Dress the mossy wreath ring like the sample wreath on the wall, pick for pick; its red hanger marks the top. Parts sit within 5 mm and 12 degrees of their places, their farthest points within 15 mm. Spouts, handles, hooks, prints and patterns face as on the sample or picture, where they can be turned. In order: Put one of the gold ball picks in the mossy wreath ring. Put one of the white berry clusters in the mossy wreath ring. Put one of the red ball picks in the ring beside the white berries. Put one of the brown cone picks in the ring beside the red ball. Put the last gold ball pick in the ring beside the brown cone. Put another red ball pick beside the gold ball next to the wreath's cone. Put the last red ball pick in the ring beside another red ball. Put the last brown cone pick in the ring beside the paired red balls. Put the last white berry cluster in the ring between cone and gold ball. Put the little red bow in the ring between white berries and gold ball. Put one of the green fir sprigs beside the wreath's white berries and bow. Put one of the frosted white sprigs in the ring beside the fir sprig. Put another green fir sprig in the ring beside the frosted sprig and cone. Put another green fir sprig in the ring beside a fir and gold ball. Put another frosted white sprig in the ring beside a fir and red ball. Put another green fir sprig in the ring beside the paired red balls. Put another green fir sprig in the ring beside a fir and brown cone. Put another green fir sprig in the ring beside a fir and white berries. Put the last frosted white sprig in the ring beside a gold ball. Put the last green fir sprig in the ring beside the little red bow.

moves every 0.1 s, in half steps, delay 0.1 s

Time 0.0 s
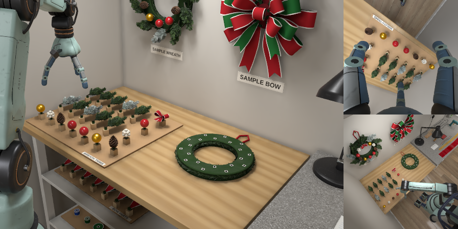C526 R412606531500600499419500559142t500418647i571541647m429541647e412526446

hold
R502492501
R502476501e500478500
R502458501501500498500e498456499
R503452505e497444500
R502462504e498448503
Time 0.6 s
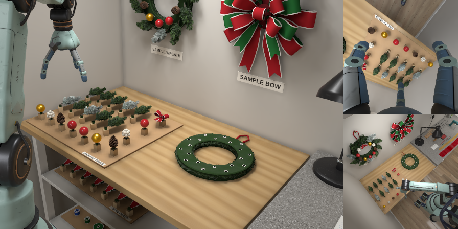C526 R412598531501600500419500559142t500418647i571541647m429541647e412521445

R498476499499500502500e498454503
R497494495
hold
hold
R495494496500500500500
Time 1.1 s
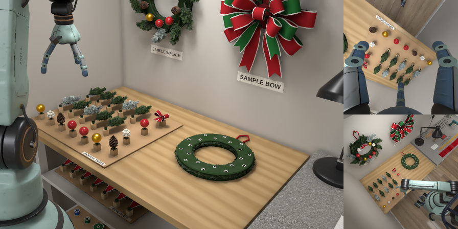C526 R412595531500600499419500559142t500418647i571541647m429541647e411512446

hold
hold
R500498510502502494500
R495496516504504485500
R491494531508508473500
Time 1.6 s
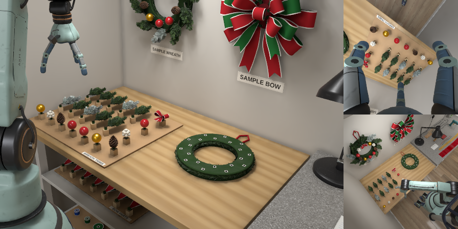C526 R412594532503600500420502560142t500418647i571541647m429541647e411513446

R488494547515512461500
R487492558522514456500
R486492560528514455500
R486492560533514458500
R486492560538512459500
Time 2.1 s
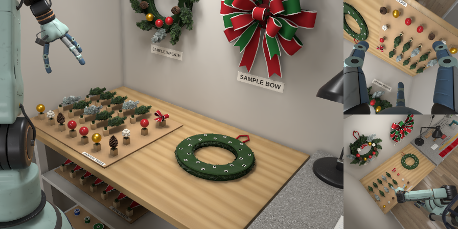C526 R410592546540590515432518571142t500418647i571541647m429541647e404515453

R489494560541510464500
R489496560543508468500
R489494560546504470500
R489494560547502473500
R490494558547498479500
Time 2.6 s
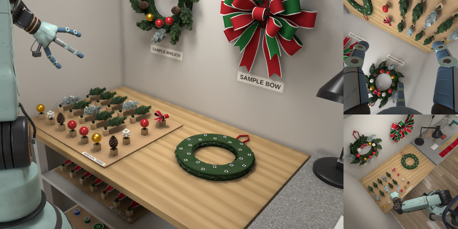C526 R407590564567561542442507581142t500418647i571541647m429541647e396520461

R493496553542494485500
R496498538530494491500
R498498519518496496500
R498500509510498497500
R501500506505500497500
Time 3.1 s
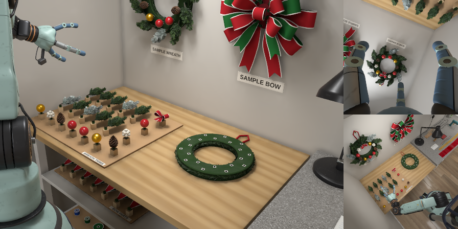C526 R405588575570541559440490579142t500418647i571541647m429541647e392523466

R500500503503500500500
R502500501
hold
hold
hold
R493508502496500502500t500511500i491495500m509495500
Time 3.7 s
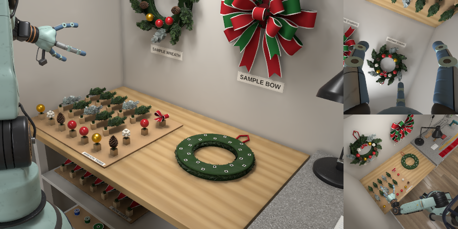C526 R406588576570538560439488579142t500418647i571541647m429541647e392524467

R485518503490500503500t500512500i490494500m510494500
R472536506481502508500t500511500i490494500m510494500
R463552509472504513500t500507499i491495499m509495499
R457562512465502518500t500506500i491495500m509495500
R453568514464500523500t500505500i491495500m510495500
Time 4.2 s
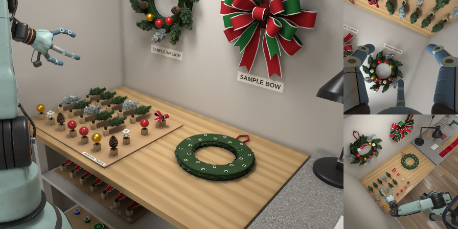C526 R400596577569550552441496581121t500431647i559534647m441534647e389528471

R452570513465496526500t500506500i490494500m510494500
R450570512463494527500t500507500i490494500m510494500
R452570513466492530500t500508500i490494500m510494500
R453570514468490531500t500508500i490494500m510494500
R454570512470488532500t500508500i490494500m510494500
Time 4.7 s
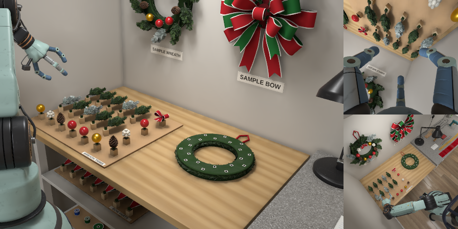C526 R386616579552579532438509578092t500441647i545526647m455526647e385539482

R453570511473486535500t500508500i490494500m510494500
R453572511475484539500t500509500i489494500m511494500
R454570512476482540500t500511500i494497500m506497500
R459566511479482537500t500512500i495497500m505497500
R464558510484486533500t500512500i497498500m503498500
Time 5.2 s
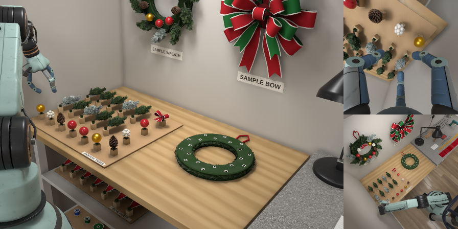C526 R372636582519597513425505566062t500454647i531518647m469518647e386553493

R475540506491490524500t500503499i495497499m505497499
R488522503496494515500t500511497i483490494m517490494
R494510501t500504499i496498499m504498499
R497508500498498503500t500513497i487493495m513493495
R497504500t500500502i508505503m492505503
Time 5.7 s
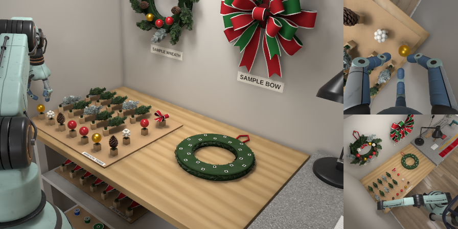C526 R365646583499600505420496560034t500469645i519511644m481511644e388562498

hold
hold
R500500500m495503501
Rt500499500
hold
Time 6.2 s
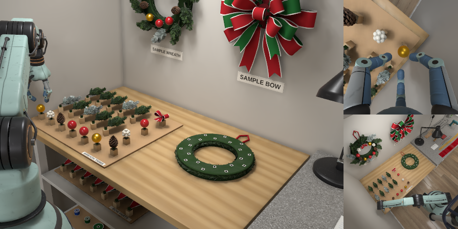C526 R365647583498600504419496559046t500469647i527515647m474516647e388563499

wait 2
R494514498502498501500
R488530496
R488536496500498500500
R491536495t500505500i495497500m504497500
R497532498
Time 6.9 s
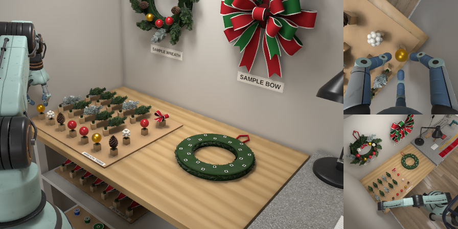C526 R363652583498600505419495558047t500468647i527516647m473516647e387564499

R500522500t500505500m504497500
R500512500t500505500i495497500m504498500
R500506500t500505500i495497500m504498500
Rt500505500m504498500
Rt500500499i500500499m504497500
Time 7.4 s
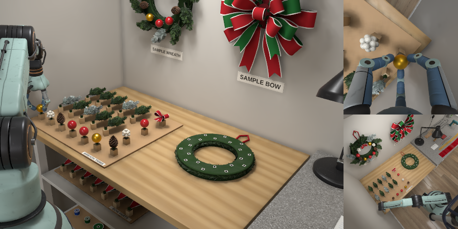C526 R362657582498600505419495558034t500475647i521512647m478513647e387566500

Rt500507497i491495496m507496497
Rt500518491i478486487m521488488
Rt500523489i472483483m526485483
Rm525486485
R500490500t500521490
R500472500
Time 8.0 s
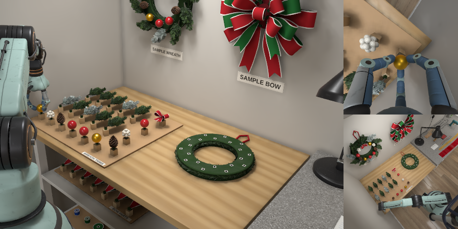C526 R362657582498600505419495558028t500478646i519511646m481511646e387566500

R507454498i475484484
R521442493
R548444482
R583454469
R608466460498502499500
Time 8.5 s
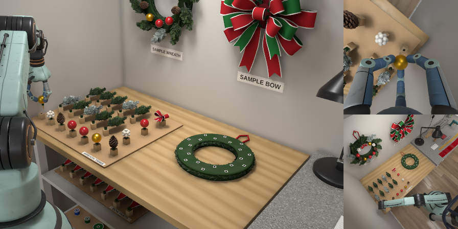C526 R367645580498600505419495558028t500478646i519511646m481511646e390557496

R619480456498504499500t500522490i473483483m526485484
R620490455498504499500t500521490i474484484m524486485
R621494453498504499500t500523488i472482481m527485482
R620496455500504500500t500525486i469480477m530483479
R622500456500504500500t500528484i466479474m533481475
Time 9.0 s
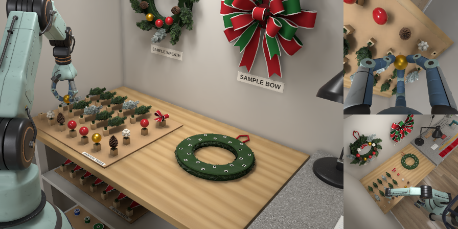C526 R399640568498600505420495560028t500478646i519512646m481511646e406540486

R622500456498506499500m533481476
R622500456498506499500t500522489i471482481m527484483
R623500454498504499500i472482481
R620500455498504499500t500521490i473483483m525485485
R620500457498506499500t500524488i470481479m528484481
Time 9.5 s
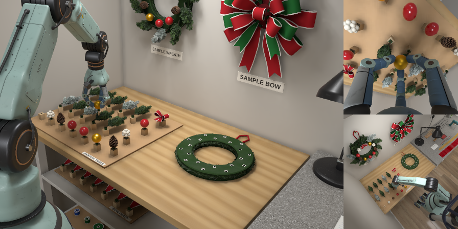C526 R433640556497600505423495564028t500478646i519511646m481511646e422533478

R622500456498506499500t500523488i471482480m527484482
R622500456500506497500t500521490i473483483m525485484
R620500455t500524488i470481480m528484481
R620500455498504499500t500523488i471482480m527484482
R622500456498506499500t500524488i470481480m528484481
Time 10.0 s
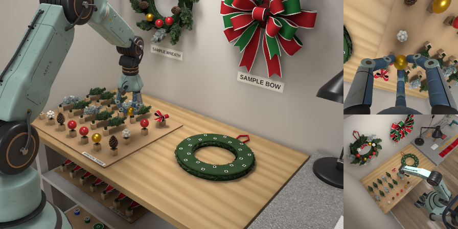C526 R467640544498600505426495567028t500478646i519511646m481511646e436532472

R620500455500506500500t500527486i468479476m531482478
R620500455501506498500t500526486i469480477m530483479
R619500456500504497500t500521490i474483483m525486484
R622500456498504499500t500520490i475483484m524486485
R620502455498506499500t500521490i473483483m525485484
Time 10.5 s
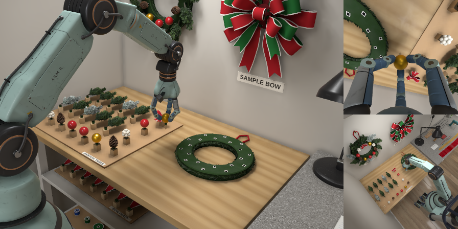C526 R500640531498600505430495571028t500478646i519511646m481511646e451538468

R623502454t500520490i474483484m524486485
R622504456501504498500t500523489i472482481m527485483
R622508456501504498500t500522489i473482482m526485483
R616514456498504499500t500523489i472482481m527485483
R609524459498504499500t500521489i473483482m525485484
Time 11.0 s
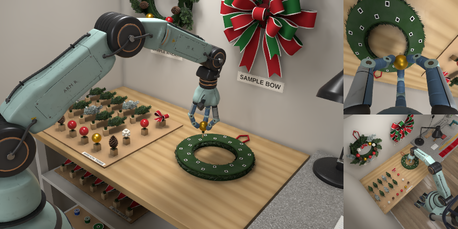C526 R534641519498600505433495574028t500478646i519511646m481511646e470551465

R590534467t500524487i470481479m528484481
R557538479t500527486i467479476m531482478
R527528491t500528484i466479474m532481476
R508514499t500526486i468480477m530483479
Rt500520491i475484484m523486486
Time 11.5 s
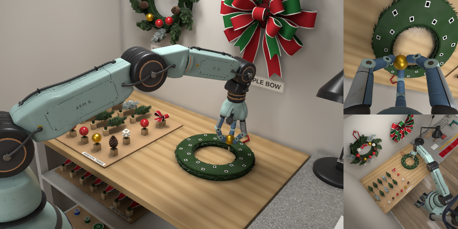C526 R554649511498600505434495575027t500478646i519511646m482511645e482571463

R500500500
hold
Rt500520490 B505499500
B517497500
B531495500
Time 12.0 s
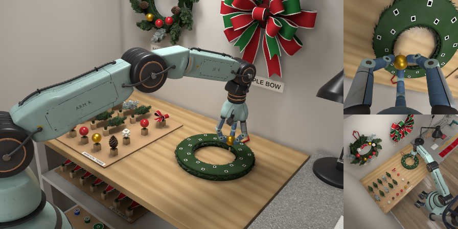C526 R555649511499600505434495575028t500478646i519511646m481511646e483571463

B539494500
B538494500
B525496500
hold
hold
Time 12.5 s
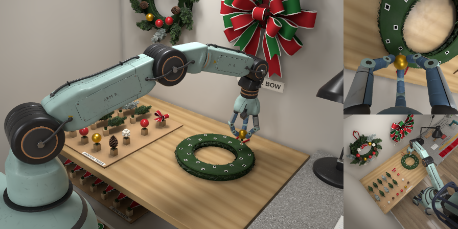C526 R568650525498600504434496575028t500478646i519511646m481511646e495571476

hold
hold
hold
hold
hold
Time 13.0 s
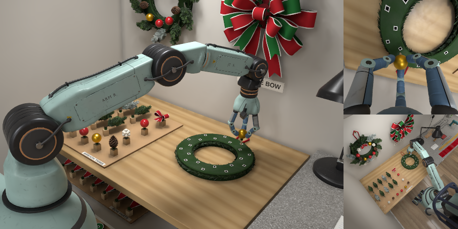C526 R567649524499600505434495575028t500478646i519511646m481511646e495571475

R497498498
hold
R498500499
hold
R500498497
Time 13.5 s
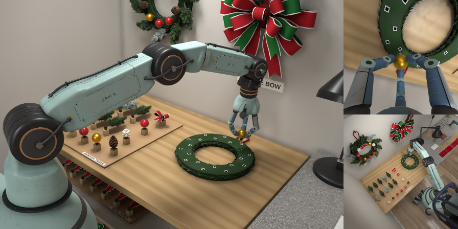C526 R567649524499600505434495575028t500478646i519511646m481511646e495570475

hold
hold
hold
Ri476483484m524487486
hold
hold
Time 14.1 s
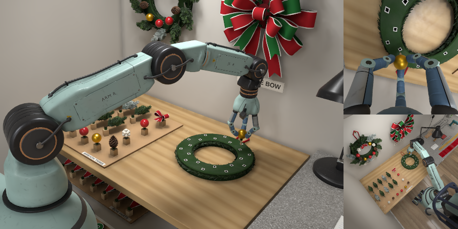C526 R567649523499600505434496575028t500478646i519511646m481511646e495570475

R500504497
R499510494
R499514494499500502500
R500516497
R502518501
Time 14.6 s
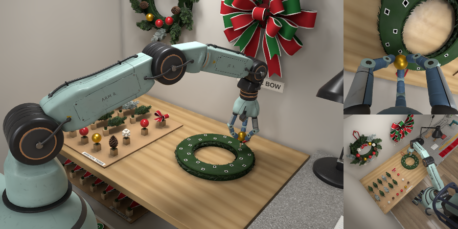C526 R567651522498600504434495575028t500478646i519511646m481511646e495570475

R502518504
R500520503
R500522500
R500526500t501524488i472482481m526484483
R500530500t501526486i469480478m529483480
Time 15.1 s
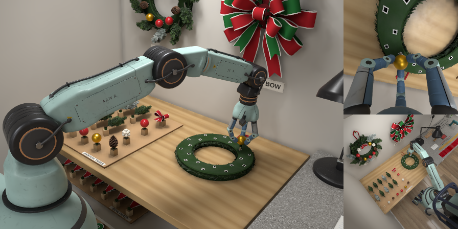C526 R567656523498600504434496575028t500478646i519511646m482511646e496573475

R499530502t501528484i466479474m532481476
R499528502
Rt501528484
R500518500i467479475m531481477
R502518501
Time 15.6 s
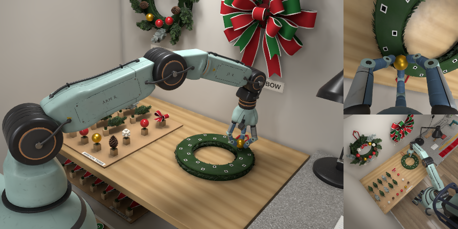C526 R566659523498600504434496575027t500479645i519511646m482511645e496574476

Ri466480475m532481477
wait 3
R502516501t500520490i474485484m524486485
R502512501t500506498i492495497m508495497
R500506500t500499500i501500500m499500500
R500498500t500497500i502501500m497501500
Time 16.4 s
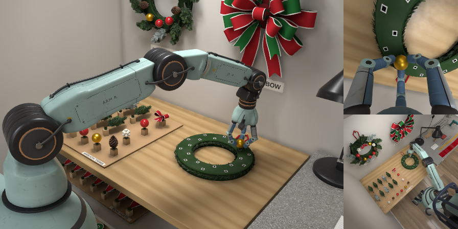C526 R567659523498600504434495575029t500478646i520512646m481512645e496575476

R500480500t500495500i505502500m496502500
R494460501t500492500i507503500m494503500
R468450508i506503500m494503501
R436454516500502500500
R407464524t500499501i501501500
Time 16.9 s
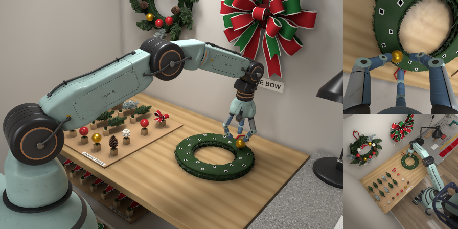C526 R562651524498600505434495575045t500469646i527515646m474515646e493567475

R388474529498504499500
R380484530498506499500
R378492529500506500500
R380498530500504503500
R380500530500504503500
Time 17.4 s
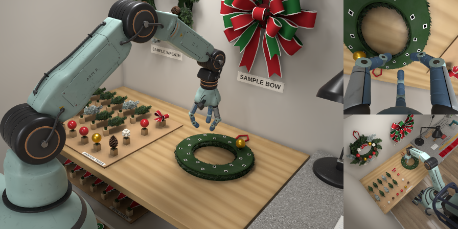C526 R530645532500600504438497578047t500469647i527516646m473516646e475543477

R380502530499506502500
R380500530499506502500
R381500531500506500500
R380502530502506501500
R377502530502506501500
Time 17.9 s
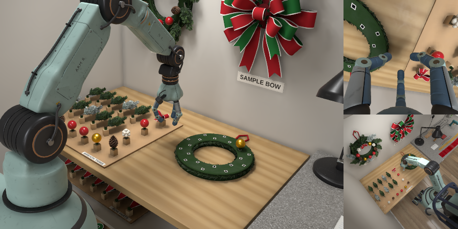C526 R497645540501600504442497581047t500469647i527516646m473516646e458532479

R380500530499506502500
R381500531499506502500
R378500531502508501500
R380500530502506501500
R380500530500506500500
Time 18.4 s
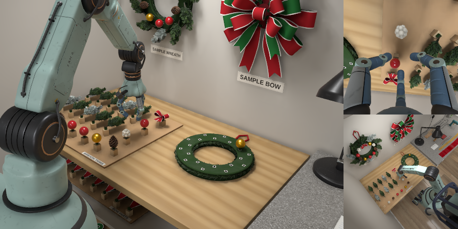C526 R463645548502600504448497585047t500469647i527516646m473516646e442527481

R380500530500506500500
R381500531500506503500
R380500530500506503500
R378502531502506501500
R381500531502506501500
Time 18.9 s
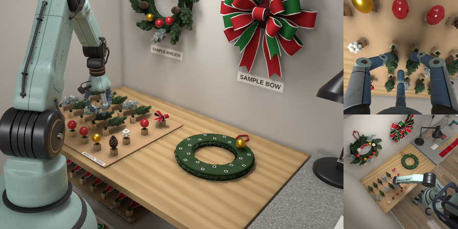C526 R430645557502600504453498588047t500469647i527516646m473516646e428527485

R380500530500506500500
R380500530500506500500
R380502530
R381502531500504503500
R386502528502506501500
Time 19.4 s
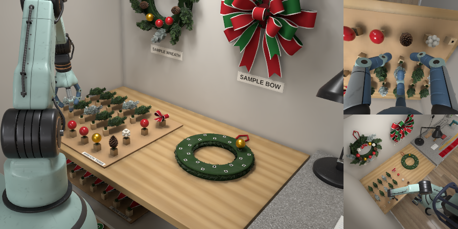C526 R396646565504600504457498590047t500469647i527516646m473516646e412533492

R405504524
R431506517
R461506510
R485502506
R497502500
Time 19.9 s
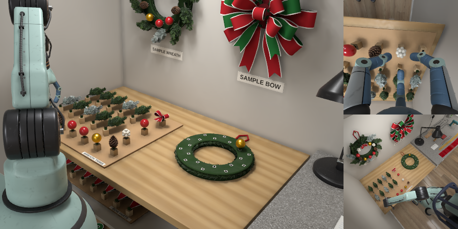C526 R376647570504600504459498591047t500469647i527516646m473516646e401540496

hold
R500500500
R502500501500502500500
hold
hold
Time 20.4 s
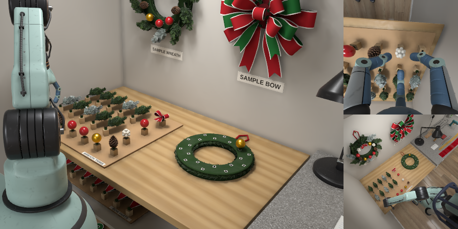C526 R376647570503600504460497592047t500469647i527516646m473516646e401540496

hold
R501516498
R501532498
R501538498
R501538498500498500500t500506500i496498500m504498500
R500532500
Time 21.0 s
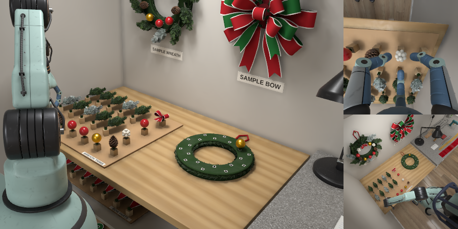C526 R377652570504600504460497592047t500469647i527516646m473516646e400542498

R500524500t500506500i496498500m504498500
R500514500t500506500i496498500m504497500
Rt500506500i496498500m504497500
Rt500506500i496498500m504497500
R500500500t500506500i496497500m504498500
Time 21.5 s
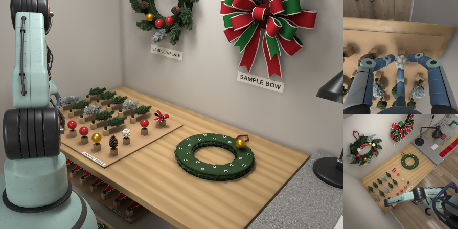C526 R377658570503600504459497591033t500478647i522513646m478512647e400545500

Rt500501500i496497500m501500500
Rt500511495i487492494m513492494
R500498500t500521488i475485484m526485484
R500482500t500524486i473484481m529484481
R503462500t500520489i476486485m526486484
